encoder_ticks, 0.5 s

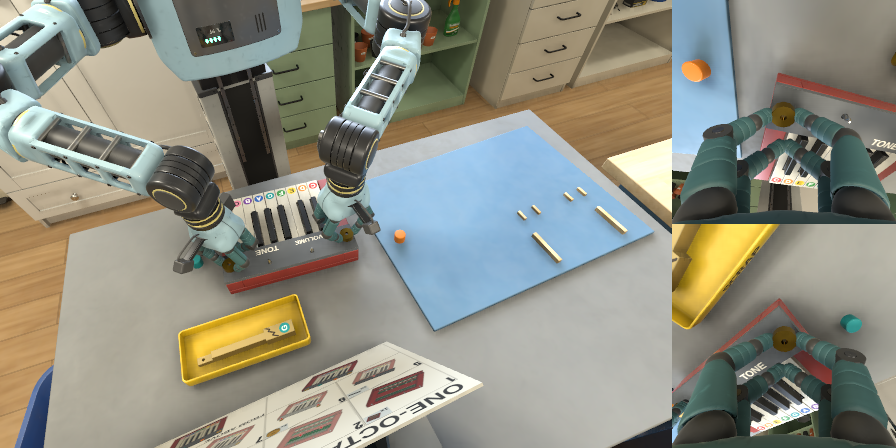R joints 94 42 -106 92 -81 76 7, 491 -173 65, -8 9 -99, -75 -66 1, 18, tips 18 -16 130, 19 18 130, -19 5 127, -19 -5 127. L joints 81 9 -86 60 -92 92 -35, 525 28 66, -16 -1 -99, 7 -100 0, 17, tips 19 16 131, 19 -17 131, -19 -4 127, -19 6 127. Torso joints 699. Base. Camera 922 -153 630, -57 24 -79, 45 89 -5
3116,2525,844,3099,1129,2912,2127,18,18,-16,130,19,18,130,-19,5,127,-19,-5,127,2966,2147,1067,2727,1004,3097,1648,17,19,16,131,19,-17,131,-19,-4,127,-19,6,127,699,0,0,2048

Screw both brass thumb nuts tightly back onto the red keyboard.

3139,2540,818,3128,1092,2835,2839,2,19,12,115,18,-22,105,-19,-22,107,-19,22,107,2993,2126,1019,2722,971,3124,1062,2,18,-13,115,19,21,107,-19,22,108,-19,-20,109,699,0,0,2048
